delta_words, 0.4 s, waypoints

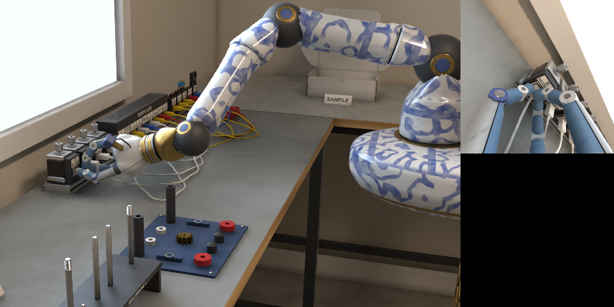R -298 471 1354, -91 34 23, 8 -40 91, 4, tips 0 -14 146, 0 1 139, -12 9 146. Base. Camera 527, 1 31 95, 100 -2 0

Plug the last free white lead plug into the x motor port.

R left 7 down 1 away 1 tipleft 1 close 4t500514493i498499499m512483490 B500500500
